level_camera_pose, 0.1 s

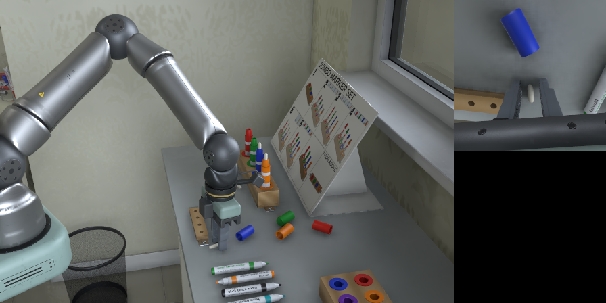R -35 749 1019, -5 100 -2, 43 0 -90, 23. Base. Camera 763, -1 46 89, 100 2 0
R491687505495600498543500410023 B500500500

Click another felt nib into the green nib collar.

R491687505495600498543500410000
